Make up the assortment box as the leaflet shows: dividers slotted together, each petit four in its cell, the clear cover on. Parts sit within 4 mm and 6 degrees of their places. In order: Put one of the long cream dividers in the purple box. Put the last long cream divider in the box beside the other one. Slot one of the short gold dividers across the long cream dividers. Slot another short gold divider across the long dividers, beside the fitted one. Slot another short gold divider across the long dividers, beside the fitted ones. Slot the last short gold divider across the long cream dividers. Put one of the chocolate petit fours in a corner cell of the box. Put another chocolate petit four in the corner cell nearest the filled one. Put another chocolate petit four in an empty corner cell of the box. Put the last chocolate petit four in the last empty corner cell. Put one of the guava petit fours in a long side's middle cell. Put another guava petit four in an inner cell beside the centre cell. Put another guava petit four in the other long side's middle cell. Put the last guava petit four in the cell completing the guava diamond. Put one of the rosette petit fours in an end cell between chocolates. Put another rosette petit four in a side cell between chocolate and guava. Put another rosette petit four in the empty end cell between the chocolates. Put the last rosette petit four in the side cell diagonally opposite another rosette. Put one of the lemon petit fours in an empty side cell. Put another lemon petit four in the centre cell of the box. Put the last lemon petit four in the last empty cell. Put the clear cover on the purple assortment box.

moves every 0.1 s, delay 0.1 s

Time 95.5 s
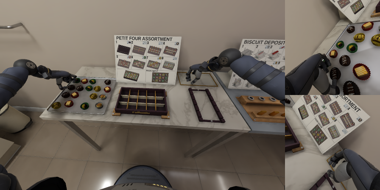C548 R581601375498600499468500595014t515532624i524562625m507561625r490540566l479539559e629560282 L384615371500600500455500411029t516484607i516423608m506456574r490460566l479461560e377571272 E502548

R537502542501518499500
R536502542500518499500
R534502541501517498500
R530502537501515498500
R522502527501511499500
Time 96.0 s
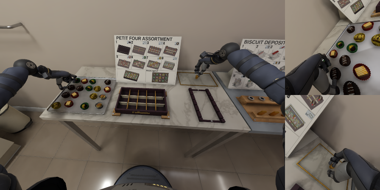C548 R600603396499600499499501600014t515532624i524562625m507561625r490540566l479539559e618560294 L384615371500600500455500411029t516484607i516423608m506456574r490460566l479461560e377571272 E502548

R514501518501507499500e486495514
R507500509
R501499502501501499500
hold
R500500500
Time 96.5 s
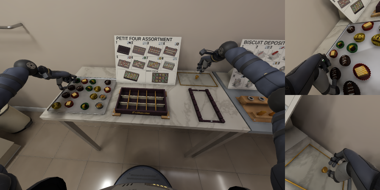C548 R604603401500600500505500600014t515532624i524562625m507561625r490540566l479539559e615559297 L384615371500600500455500411029t516484607i516423608m506456574r490460566l479461560e377571272 E502548

hold
hold
L500505500
L500509500
L500512499
L500510500
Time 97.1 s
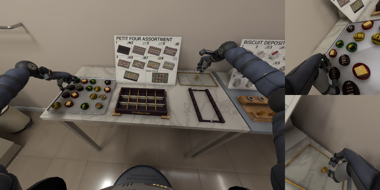C548 R604603401500600500505500600014t515532624i524562625m507561625r490540566l479539559e615559297 L383618371500600500455500411029t516484607i516423608m506456574r490460566l479461560e377572272 E502548

L500506500
hold
hold
hold
Lt501493499i501505500
hold
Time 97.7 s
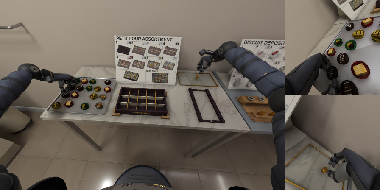C548 R604603401500600500505500600014t515532624i524562625m507561625r490540566l479539559e615559297 L383620371500600500455500411028t516484607i516423608m506456574r490460566l479461560e377573272 E502548

Li500505500
Lt499500499i500502499
Lt499498499i500504498m500500497r500500497l500500498
Ll501500497
Lt501496499m500500497r500500497
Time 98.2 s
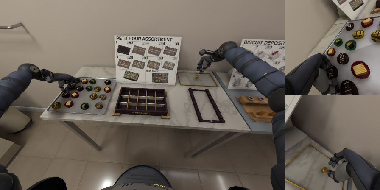C548 R604603401500600500505500600014t515532624i524562625m507561625r490540566l479539559e615559297 L383620371500600500455500411024t516481606i516426607m506456572r490460564l478461559e377573272 E502548

L501499500m500500497r500500497l501500498
L501494499m500500497r500500497l500500498
L501485499m500500497r500500497l500500498
L505476499501497500500
L515468498501493499500m500500497r500499498l500499498
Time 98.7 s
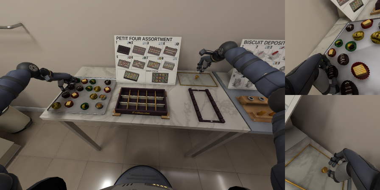C548 R604603401500600500505500600014t515532624i524562625m507561625r490540566l479539559e615559297 L384616371500600500455500410024t517480606i516426607m506456568r490460560l479460555e377571271 E502548

L527472496501489499500
L538486494502485500500
L544497493502483500500t499497500m500499499r499499499l500499499
L546500492502482499500
L546500492502481499500
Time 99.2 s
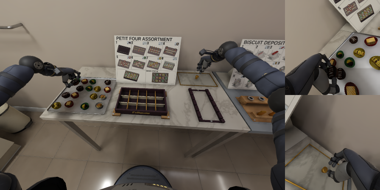C548 R604603401500600500505500600014t515532624i524562625m507561625r490540566l479539559e615559297 L401607369500600503478503402024t516480606i516426607m506456565r490459558l478459553e374569267 E502548

L547500492502481499500
L547499493502481499500e510506518
L547499494502481499500
L547499493502481500500
L547500493502481500500
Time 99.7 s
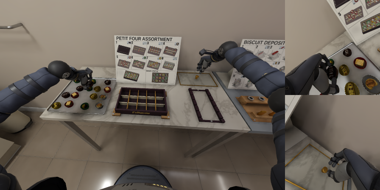C548 R604603401500600500505500600014t515532624i524562625m507561625r490540566l479539559e615559297 L426607365499600507513507401024t516480607i516426607m506455565r490459558l478459553e380573277 E502548

L547500493502481500500
L547500493502481501500
L547500493502481501500
L547500493501481501500
L545500493501482501500e550508535
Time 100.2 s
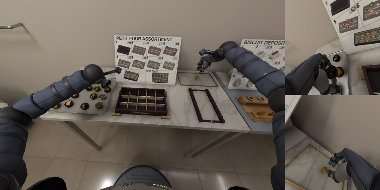C548 R604603401500600500505500600014t515532624i524562625m507561625r490540566l479539559e615559297 L451607362495599511546512412024t516480607i516426607m506455565r490459558l478459553e400582296 E502548

L543500493501483501500e545493533
L542500494501484501500e538462535
L540502494501485501500e537442534
L534503495501485502500e537443527
L522509496500490501500t501497499r500499499e530464516
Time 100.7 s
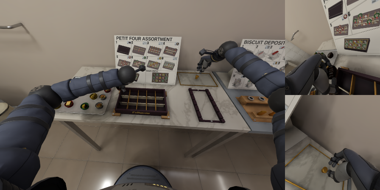C548 R604603401500600500505500600014t515532624i524562625m507561625r490540566l479539559e615559297 L473608359490599511570515430024t516480607i516426607m506455565r490459558l478459553e421564313 E502548

L509512498500495500500e514486506
L501509499e503498501
Le500500500
hold
hold
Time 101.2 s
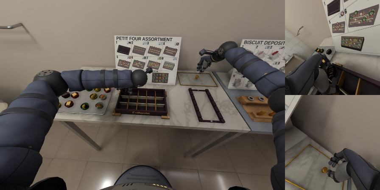C548 R604603401500600500505500600014t515532624i524562625m507561625r490540566l479539559e615559297 L477611358488599511575516435024t517480606i516426607m506455565r490458557l478459553e425560315 E502548

hold
L500500500
L499502500499498500500e503498501
L499504499499496500500e506496502
L500506499500496500500e506495502
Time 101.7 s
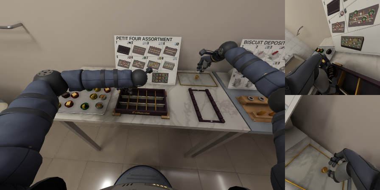C548 R604603401500600500505500600014t515532624i524562625m507561625r490540566l479539559e615559297 L477612358488599510576515437024t517480606i516426607m506455565r490458557l478459553e426559316 E502548

L500508499e503497501
L499506500
hold
hold
hold
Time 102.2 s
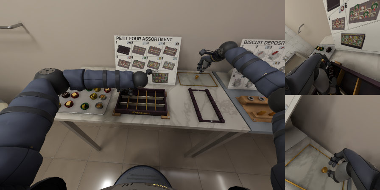C548 R604603401500600500505500600014t515532624i524562625m507561625r490540566l479539559e615559297 L477615358488599510577515439024t517480606i516426607m506455565r490458557l478459553e426559316 E502548

Li500503500
Lt500499500i500501500
Lt500501500i500499500
Lt499502500i500498499
Lt499502500
Li500499500
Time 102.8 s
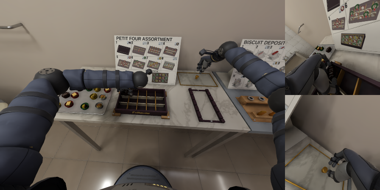C548 R604603401500600500505500600014t515532624i524562625m507561625r490540566l479539559e615559297 L477615358488599510577515439027t516482606i516424607m506455565r490458557l478459553e426559316 E502548

L500498500m500500502r500501501l500501501
L499490501m500501505r500500502l500501504e501489501
L497482502500503500500i500499500m500501507r500501506l500500503e495483499
L492483506499509499500t500501500l500500503e484485496
L485489511499515499500m500500504r500500503e473488491
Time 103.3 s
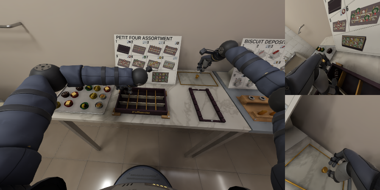C548 R604603401500600500505500600014t515532624i524562625m507561625r490540566l479539559e615559297 L476610359488599510576515437028t516483607i516423607m506456570r490459560l478459555e425554315 E502548

L481497514498519499500r500500502l500500502e468492488
L481499515498520498500m500500502r500500502l501500501
L481501514498519498500l501500501
L481501514499519499500r500500502
L481500514499520499500r500501501l500501501
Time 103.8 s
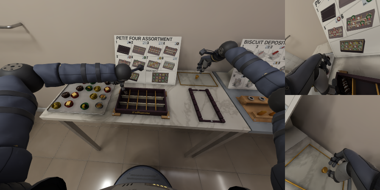C548 R604603401500600500505500600014t515532624i524562625m507561625r490540566l479539559e615559297 L467608366494599509550511414029t516483607i516422607m506457574r490459565l478459558e407551307 E502548

L481500515498520499500
L481501515498519499500
L482501515498519499500l501501501e479496484
L482500515498519499500
L482500514498519499500
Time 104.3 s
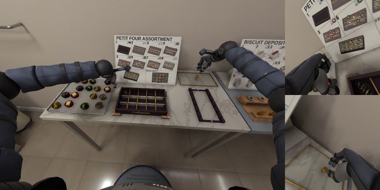C548 R604603401500600500505500600014t515532624i524562625m507561625r490540566l479539559e615559297 L457609374498600507516507402029t516483607i516422607m506457574r490460566l478461559e395550299 E502548

L481501514498519499500
L481501515498520500500
L481501515498520500500
L482502514498519500500
L482504514498518500500
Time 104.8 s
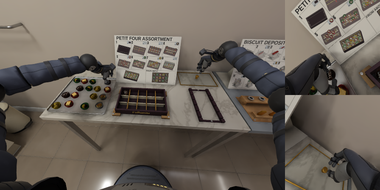C548 R604603401500600500505500600014t515532624i524562625m507561625r490540566l479539559e615559297 L447609381500600502481502402029t516483607i516422607m506457574r490460566l479461560e391551295 E502548

L484507513498517501500
L490512508499511501500
L496515503500505500500
L499510501
L500504500
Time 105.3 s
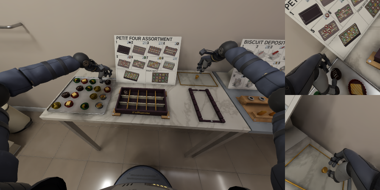C548 R604603401500600500505500600014t515532624i524562625m507561625r490540566l479539559e615559297 L441615386500600500461500408029t516483607i516422607m506457574r490460566l479461560e391555295 E502548

hold
hold
L500505499e500498500
L500509499500500501500
L500511499
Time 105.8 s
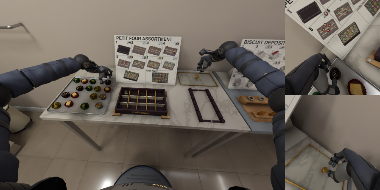C548 R604603401500600500505500600014t515532624i524562625m507561625r490540566l479539559e615559297 L441617386500600500461500408029t516483607i516422607m506457574r490460566l479461560e392555296 E502548

L500510499
L500506500
hold
hold
L500500499
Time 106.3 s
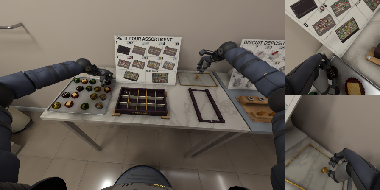C548 R604604401500600500505500600014t515532624i524562625m507561625r490540566l479539559e615559297 L441620386500600500461500408029t516483607i516422607m506457574r490460566l479461560e392556296 E502548

Lt500496500i500504501
Lt501495500
Li500505501
Lt500500499i500501499
Lt500498499i501503498m500500498r500499498l500500498
Lt500497499i501504498m500500497r500500497l501500497
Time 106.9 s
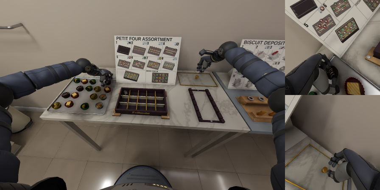C548 R604604401500600500505500600014t515532624i524562625m507561625r490540566l479539559e615559297 L441620385499600500461500408025t516481606i516426607m506456574r490460565l479461559e392556296 E502548

Lm500500497r500500497
Lt500496500m500500497r500500497l501499497
L501498500m500500497r500500497
L501491500t500496499m500500497r500500497l500500498
L501482499m500500497r500500497l500500498
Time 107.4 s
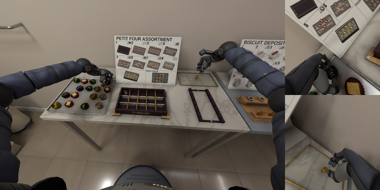C548 R604604401500600500505500600014t515532624i524562625m507561625r490540566l479539559e615559297 L442619385499600500461500408024t516480607i517426607m506456568r490460561l479460555e392556296 E502548

L504472492500497500500
L510468483499492500500m500500497r500499498l500499499
L517477473498487501500
L522491465497484501500e497486496
L524499462496482501500m500499499r500499499l500499499
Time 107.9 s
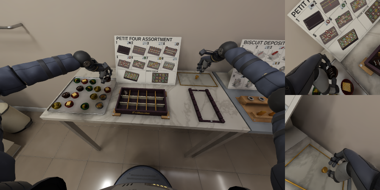C548 R604603401500600500505500600014t515532624i524562625m507561625r490540566l479539559e615559297 L447608377499600498474498403024t516480606i517426607m506456565r490459558l478460553e389551293 E502548

L524500461496482500500
L525500461496482500500
L525500461496482500500
L525499461496482500500
L525499461496482500500e514495513
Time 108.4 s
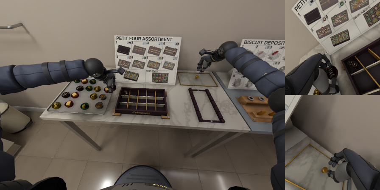C548 R604603401500600500505500600014t515532624i524562625m507561625r490540566l479539559e615559297 L462607354501600492510492401024t516480606i517426607m506455564r490458557l478459552e392547296 E502548

L525500461496482499500e518493515
L525500461496482499500
L523501463496483499500
L520504468496485499500
L514509479497490499500
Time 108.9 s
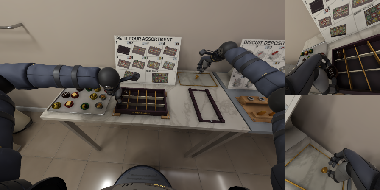C548 R604603401500600500505500600014t515532624i524562625m507561625r490540566l479539559e615559297 L474608335506599488540486409024t516480606i517426607m506455564r490458557l478459552e402545304 E502548

L507513490498495500500
L502510496
hold
hold
hold
L499501500500498500500
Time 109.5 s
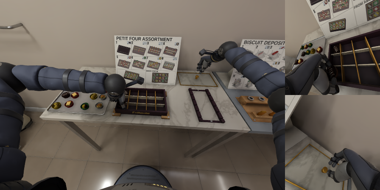C548 R604603401500600500505500600014t515532624i524562625m507561625r490540566l479539559e615559297 L476611332507599486544485412024t516480606i517426607m506455564r490458557l478459552e404547306 E502548

L499503499500495500500
L499507499500495500500
L500509499
L500506499500499500500
hold
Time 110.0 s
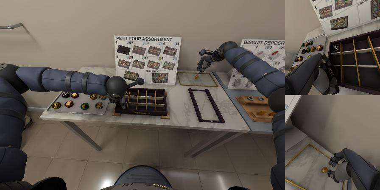C548 R604603401500600500505500600014t515532624i524562625m507561625r490540566l479539559e615559297 L476614332508599487549485414024t516480606i517426607m506455564r490458557l478459552e405549306 E502548

hold
L500500501500500500500
hold
hold
hold
hold
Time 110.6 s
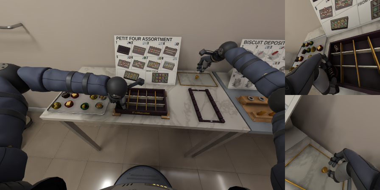C548 R604603401500600500505500600014t515532624i524562625m507561625r490540566l479539559e615559297 L476613332507599488549486414024t516480606i517426607m506455564r490458557l478459552e406549307 E502548

Lt501498499i500502500
Lt500499500i500501500
Lt500501500i500499500
Lt498502501i500498500
hold
Lt499501500
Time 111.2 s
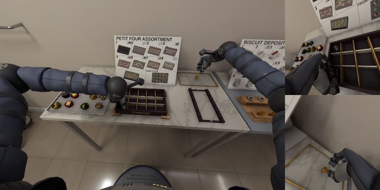C548 R604603401500600500505500600014t515532624i524562625m507561625r490540566l479539559e615559297 L476613332507599488549486414026t515482607i517425607m506455564r490458557l478459552e406549307 E502548

L498498500t501501500
L496491501499499500500i500498500
L488486505499498500500m500500502r500500501l500501501
L472487514501495500500m500501505r500502503l500501504
L458493521502492501500i499500500m500501507r500501506
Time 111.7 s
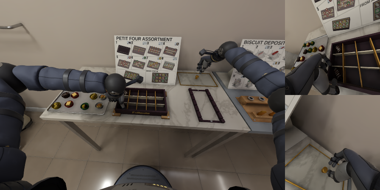C548 R604604401500600500505500600014t515532624i524562625m507561625r490540566l479539559e615559297 L472610333508599487551485415028t516483607i517423607m506456565r490459558l478459553e401547303 E502548

L450498525502491501500m500500506e472498477
L448500526502491502500t500501500m500500505r500500504l500500502
L449501526503491502500
L450502525503491502500r500500502l500500502
L449501525503491502500l501501503
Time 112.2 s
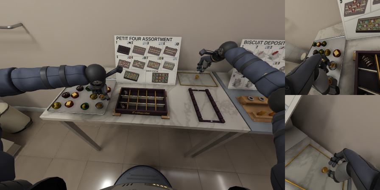C548 R604603401500600500505500600014t515532624i524562625m507561625r490540566l479539559e615559297 L446609347507599492565490424029t516484607i516423607m506456574r490460565l478460557e387548291 E502548

L449501526503491503500l501501502e487500485
L449501526503491503500e490500488
L450501526502491503500e493500491
L450501526502490502500e494501492
L450502526503490502500e497502496
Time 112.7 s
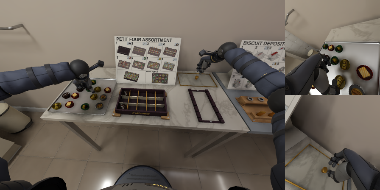C548 R604604401500600500505500600014t515532624i524562625m507561625r490540566l479539559e615560297 L418610360503600497577495436029t516484607i516423607m506456574r490460566l479461559e383549285 E502548

L453504524502491503500
L461509519502493503500
L477513512
L491515505501498501500
L498510501
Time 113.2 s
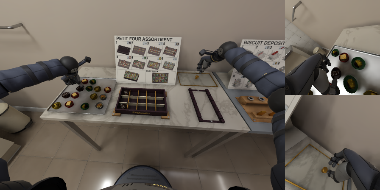C548 R604604401500600500505500600014t515532624i524562625m507561625r490540566l479539559e615559297 L399614370500600500584500446029t516484607i516423607m506456574r490460566l479461559e383551285 E502548

hold
hold
L501504499
L501509499
L501511499
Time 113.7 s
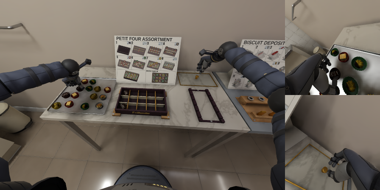C548 R604604401500600500505500600014t515532624i524562625m507561625r490540566l479539559e615559297 L399617370500600500584500446029t516484607i516423607m506456574r490460566l479461559e383552286 E502548

L500510499
hold
L500502500
hold
hold
Lt500494499i500504500
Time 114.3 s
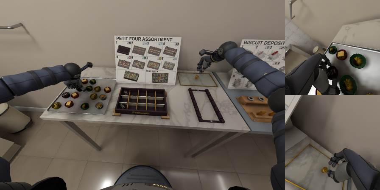C548 R604604401500600500505500600014t515532624i524562625m507561625r490540566l479539559e615559297 L399620370500600500584500446029t516484607i516423607m506456574r490460566l479461559e383553286 E502548

hold
Li501505501
Lt500500499i500501500
Lt500498500i500503499m500500498r500500498l500500498
Lm500500497r500500497
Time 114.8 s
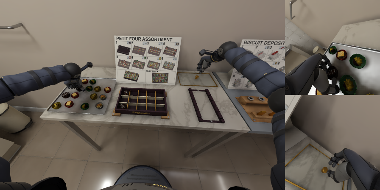C548 R604604401500600500505500600014t515532624i524562625m507561625r490540566l479539559e615559297 L399620370500600500584500446025t516481606i516426608m506456573r490460565l479461559e383553286 E502548

Lt501496500i501504499m500500497l501500497
Lt501496499m500500497r500500497
L500498500m500500497r500500497l501499498
L500491500m500500497r500500497l500500498
L502481499500501500500m500500497r500500497l500500498
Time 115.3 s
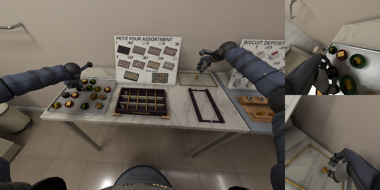C548 R604604401500600500505500600014t515532624i524562625m507561625r490540566l479539559e615559297 L399619370500600500584500446024t517480607i517426607m506456568r491460560l479460555e383553285 E502548

L511472498500504500500e499488498
L521468497500508500500m500499497r499499498l500499498e500486499
L535478495501513501500e502491502
L545492494501517501500e504496505
L549500494501518501500r500498499l500499499
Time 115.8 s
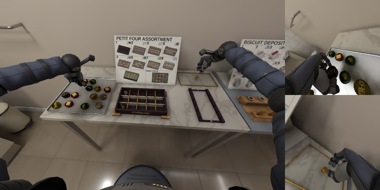C548 R604604401500600500505500600014t515532624i524562625m507561625r490540566l479539559e615559297 L412608368499600502573502432024t517480606i517426607m506455564r490459558l478459553e383548286 E502548

L549501493501518501500
L550500493501519501500
L550499493501519501500e511497512
L550499494502519500500e511496512
L549499494502519500500e511498512
